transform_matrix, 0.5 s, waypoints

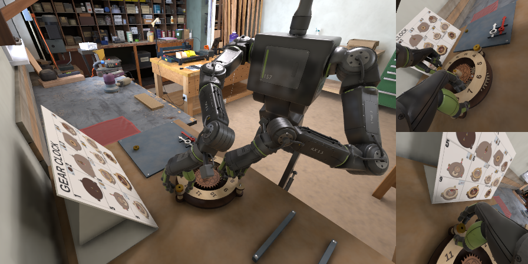R 634 -39 906, 0 0 -100, 56 -83 0, 33, tips 15 23 124, 24 71 125, 7 71 125, -10 40 66, -22 39 60. L 466 48 895, 2 -2 -100, -63 78 -2, 26, tips 15 -26 124, 24 -67 125, 6 -68 125, -10 -43 56, -22 -42 51. Base. Camera 886 252 1362, -63 -55 -54, -67 75 2
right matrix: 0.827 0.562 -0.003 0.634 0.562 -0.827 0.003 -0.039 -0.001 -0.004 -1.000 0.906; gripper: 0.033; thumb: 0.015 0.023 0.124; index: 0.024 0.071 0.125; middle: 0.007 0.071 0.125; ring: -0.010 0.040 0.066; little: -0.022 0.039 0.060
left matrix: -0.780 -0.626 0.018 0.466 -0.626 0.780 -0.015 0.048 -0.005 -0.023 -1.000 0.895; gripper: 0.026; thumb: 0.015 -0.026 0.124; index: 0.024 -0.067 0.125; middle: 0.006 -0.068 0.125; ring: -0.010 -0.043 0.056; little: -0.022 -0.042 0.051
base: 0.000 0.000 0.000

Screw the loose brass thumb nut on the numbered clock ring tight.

right matrix: 0.649 0.760 -0.005 0.632 0.760 -0.649 -0.001 -0.041 -0.004 -0.003 -1.000 0.906; gripper: 0.034; thumb: 0.014 0.023 0.124; index: 0.024 0.072 0.125; middle: 0.007 0.072 0.125; ring: -0.010 0.039 0.066
left matrix: -0.779 -0.626 0.011 0.467 -0.627 0.779 -0.008 0.047 -0.003 -0.013 -1.000 0.896; gripper: 0.011; thumb: 0.018 -0.043 0.120; index: 0.023 -0.058 0.122; middle: 0.005 -0.062 0.124; little: -0.021 -0.041 0.051
